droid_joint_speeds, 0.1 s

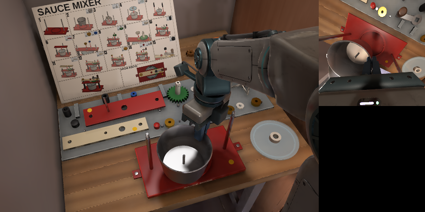R joints 9 1 -2 127 7 57 -36, 384 -40 1013, -6 12 -99, 36 -92 -13, 4. Torso joints 487. Camera 60 196 1599, 59 -24 -77, -42 -91 -4

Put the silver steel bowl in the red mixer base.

[0.12, 0.32, -0.10, -0.20, 0.03, -0.10, -0.24, 1.00, 0.000]
